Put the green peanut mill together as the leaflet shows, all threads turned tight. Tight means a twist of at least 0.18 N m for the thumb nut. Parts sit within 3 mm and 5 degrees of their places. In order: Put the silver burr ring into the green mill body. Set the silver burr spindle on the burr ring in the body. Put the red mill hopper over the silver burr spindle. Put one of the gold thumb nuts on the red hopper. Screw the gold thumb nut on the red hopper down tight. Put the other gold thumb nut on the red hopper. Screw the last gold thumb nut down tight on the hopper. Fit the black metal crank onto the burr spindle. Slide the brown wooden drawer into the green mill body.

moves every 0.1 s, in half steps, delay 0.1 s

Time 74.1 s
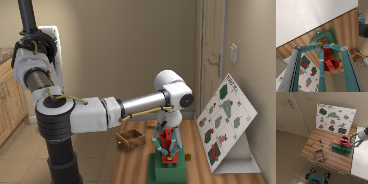C523 R521650479500598518437486576010t500489700i510506699m490506700e444578421

R497498503499368475500
R499498501499368475500
R499496501499368477500
R497498503499368477500
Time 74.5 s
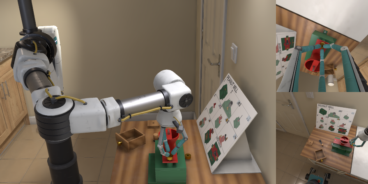C523 R521650479501598518400500506010t500489700i510506699m490506700e443578421

R497498503499368477500
R497498503500366476500
R497496503500366476500e497494497
R497498503500368476500
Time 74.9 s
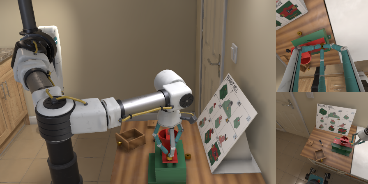C523 R521651479500598518428512432010t500489700i510506699m490506700e444579422

R499498501499368475500
R497498500499368475500
R497496500499368477500
R497496503499368477500
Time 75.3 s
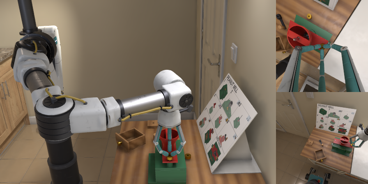C523 R521651479501598517502517402010t500489700i510506699m490506700e444578421

R497498503499368477500
R497498503500368476500
R497498503500368476500
R499496501500366476500
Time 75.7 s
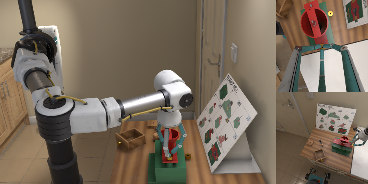C523 R521651479500598518575511434010t500489700i510506699m490506700e444578421

R499498501499366477500e497496497
R499500501499374477500
R497510503499414483500
R497520503500456492500
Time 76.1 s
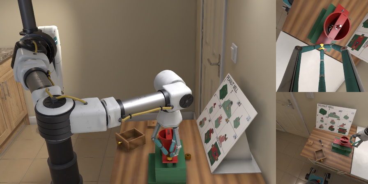C523 R521651479500598518600498507010t500489700i510506699m490506700e444578421

R497518503
R497514503499504501500
R497514503499546510500
R497514503501588517500t500499500
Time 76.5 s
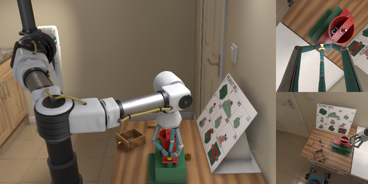C523 R521652479501598517599496516009t500489699i510506699m491506699e444578421

R497514503501620523500
R496512504503632524500m497499502
R496512504501634525500t500499501m496500503
R495512506501634525500m495500503e499498499
